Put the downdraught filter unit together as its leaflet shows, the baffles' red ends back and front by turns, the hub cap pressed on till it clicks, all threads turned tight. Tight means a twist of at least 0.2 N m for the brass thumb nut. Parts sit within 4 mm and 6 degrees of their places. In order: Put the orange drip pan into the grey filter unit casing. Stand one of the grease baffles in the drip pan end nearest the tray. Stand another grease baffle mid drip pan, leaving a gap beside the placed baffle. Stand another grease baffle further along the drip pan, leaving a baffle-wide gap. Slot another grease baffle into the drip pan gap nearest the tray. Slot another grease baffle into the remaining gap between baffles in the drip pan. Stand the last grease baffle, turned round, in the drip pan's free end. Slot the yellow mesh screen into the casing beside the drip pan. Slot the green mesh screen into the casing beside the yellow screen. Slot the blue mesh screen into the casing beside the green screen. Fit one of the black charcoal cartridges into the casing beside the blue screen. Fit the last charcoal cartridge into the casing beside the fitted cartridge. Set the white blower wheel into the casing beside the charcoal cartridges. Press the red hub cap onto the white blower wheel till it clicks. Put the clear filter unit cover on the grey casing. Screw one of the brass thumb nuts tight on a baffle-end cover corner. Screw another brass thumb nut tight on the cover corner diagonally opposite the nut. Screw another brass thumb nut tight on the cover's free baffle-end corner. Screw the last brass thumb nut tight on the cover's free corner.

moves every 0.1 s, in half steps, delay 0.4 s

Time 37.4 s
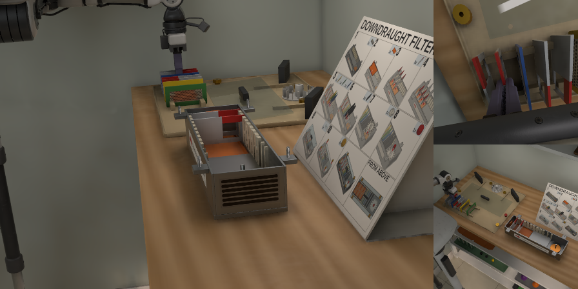C518 R469599718500600500513500401003e378533711

R510426443
R516440418
R520458394
R524474373
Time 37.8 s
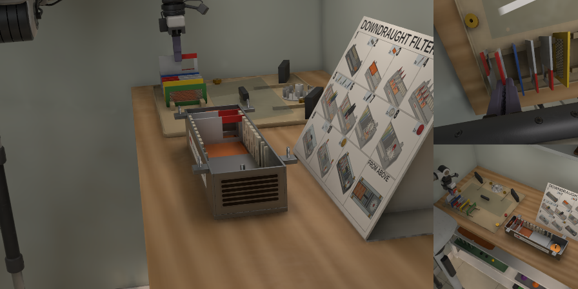C518 R469585716501600500513500401003e378527710

R526488361
R527496358e558488495
R527498358e570490493
R527500358
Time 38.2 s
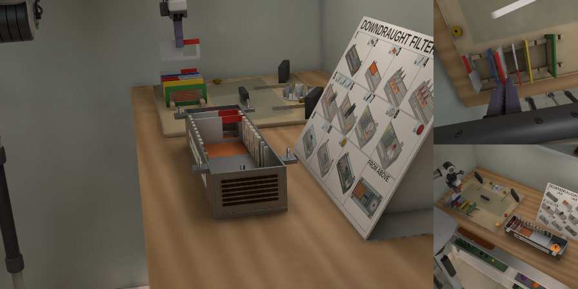C518 R472574699500600500513500401003e381519709

R527500355
R527500355
R527500358
R527500358
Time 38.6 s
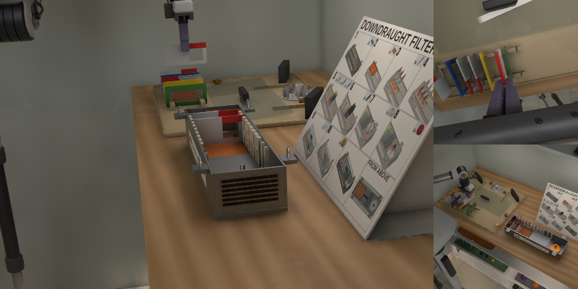C518 R477573670500600500513500401003e392516708

R527500358
R527500358
R527500358
R527500358
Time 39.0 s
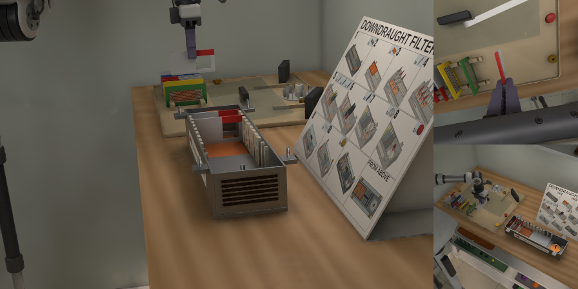C518 R482573642500600501513501401003e412512702

R526500356e607522415
R527498358e605536407
R527500358e593524398
R527502358499500498500e579506387
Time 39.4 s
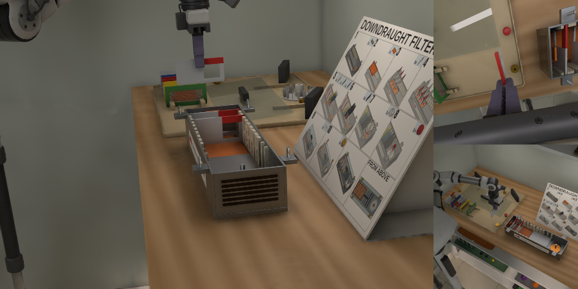C518 R488573613500600501513501401003e434508690

R524506364
R523510379
R519518404
R515528435
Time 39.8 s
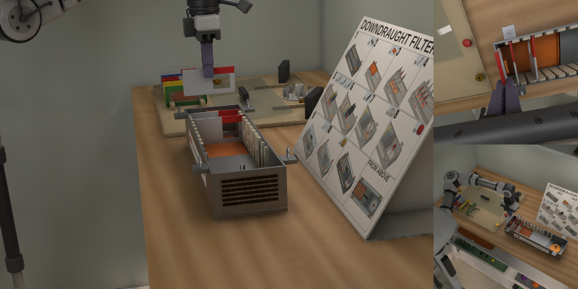C518 R493573585499600501513501401003e454512670

R507528465
R503516486
hold
R501500502
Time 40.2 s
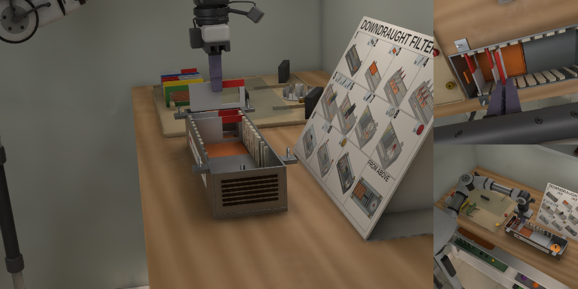C518 R496576562500600501513501401003e466513649

hold
hold
R500500500
hold
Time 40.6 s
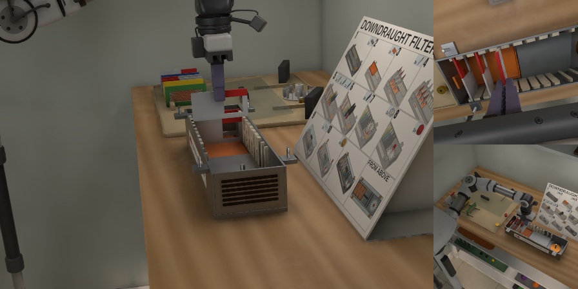C518 R497579559500600500513500401003e468515645

R500504500
R500510500499498498500
R500514500
R500518500
R500522500
R500526500
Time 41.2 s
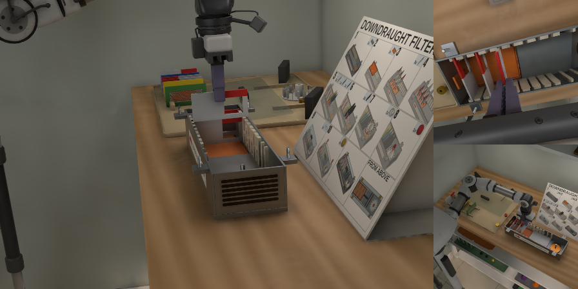C518 R497579559500600500513500401003e467515645

R500534500
R500544500
R500546500
R500540500
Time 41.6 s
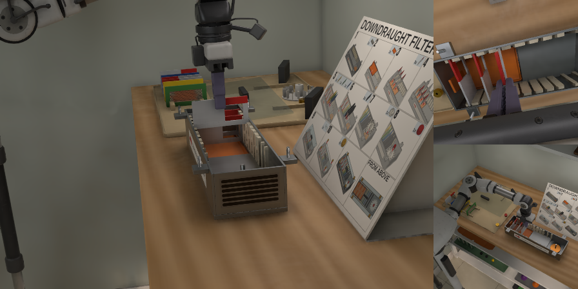C518 R497583559501600500514500401003e468517645

R500530500
R500520500
hold
hold
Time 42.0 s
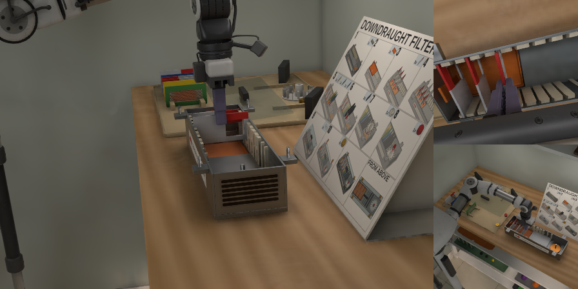C518 R497592559501600500514500401003e469520645

hold
R500502500500500500510
hold
hold
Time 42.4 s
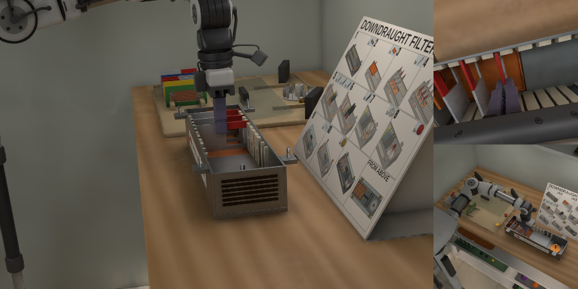C518 R497595559501600500514500401003e469522645

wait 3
R500490500
R500476500
R501458502
R499442503
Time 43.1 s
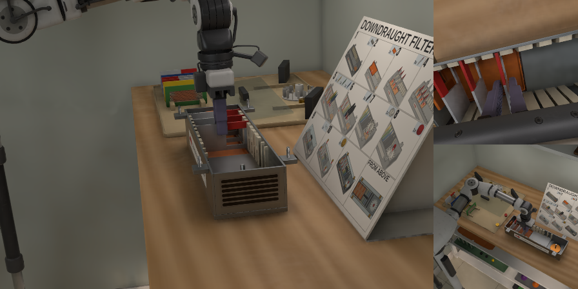C518 R497595559501600500514500401013e469523645

R497440518
R491452547
R485468584500500500507
R478482611e453490601
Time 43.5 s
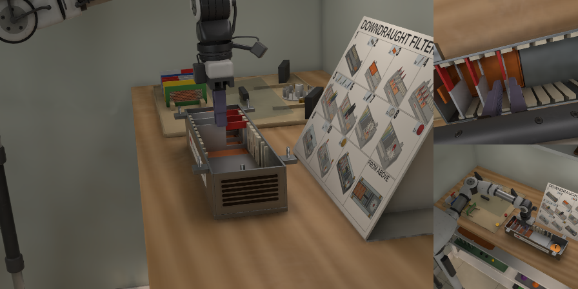C518 R497590559501600500514500401013e469520645

R475490629501500502500e441498612
R473496638
R472498643
R471500646
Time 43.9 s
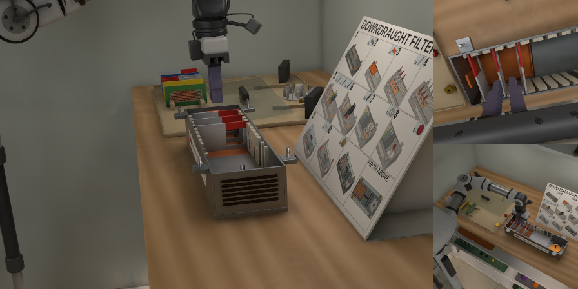C518 R495581571501600500514499401013e464515653

R473502645
R473502645
R473500645
R473500645
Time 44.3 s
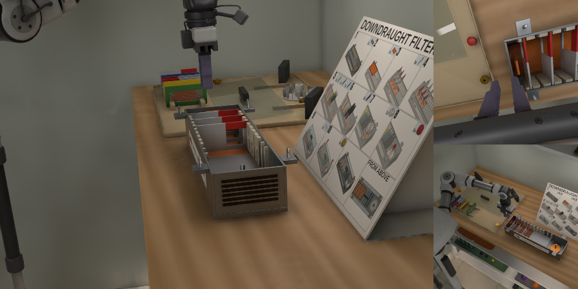C518 R490580598501600500514499401020e451514676

R472500643e387520561
R472500643501500502500
R472500643
R473500645
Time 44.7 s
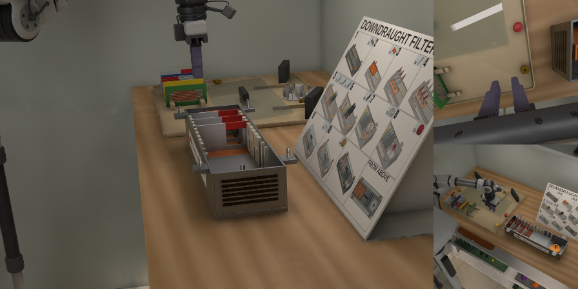C518 R485580627501600499514499401020e429515695

R472502643
R472504643
R474510635
R476518619
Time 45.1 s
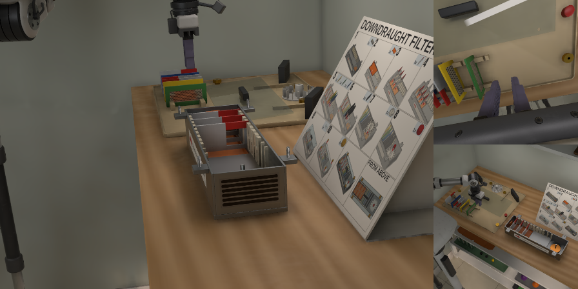C518 R479580656500600499514499401020e406519706

R483528592503502501500
R490538562
R495536531
R498522513
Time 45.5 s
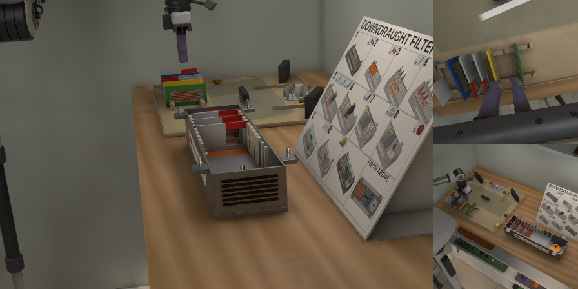C518 R474581684500600499514499401020e388522710

R499508503
hold
hold
hold
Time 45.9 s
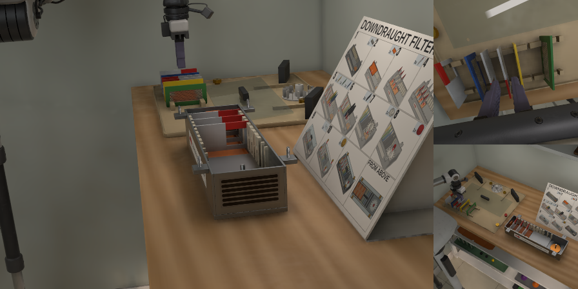C518 R472588695500600500513500401020e383526710

R500512500
R500526500
R500542500
R500546500
R500542500
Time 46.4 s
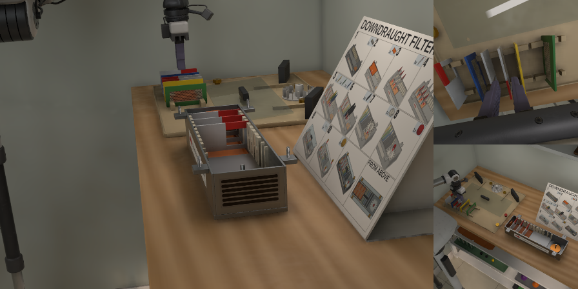C518 R472588695500600500513500401020e382526710

R500532500
R500518500
hold
R500502500
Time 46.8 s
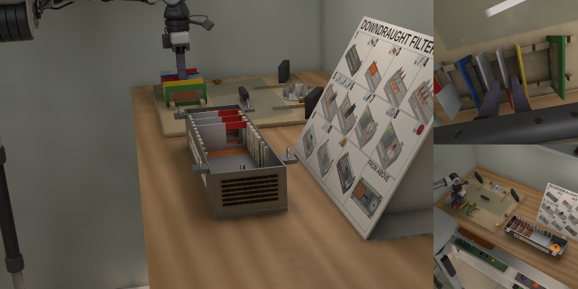C518 R472596695500600500513500401020e383529711

hold
hold
R500500500500498500480
hold
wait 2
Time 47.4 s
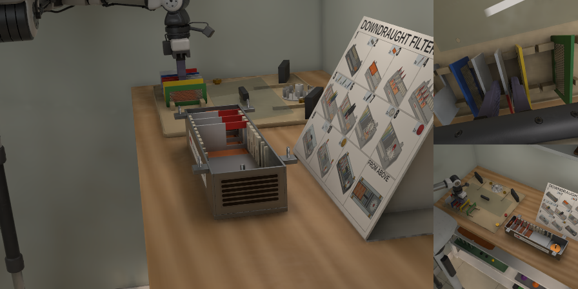C518 R472600695500600500513500401020e383532711

hold
hold
R500490500
R500476500e497494499
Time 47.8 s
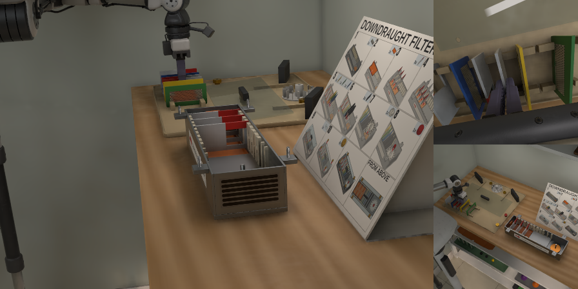C518 R472600695500600500514500401004e383532711

R499454498e495484499
R499430498
R503414486
R506412468
R513424441
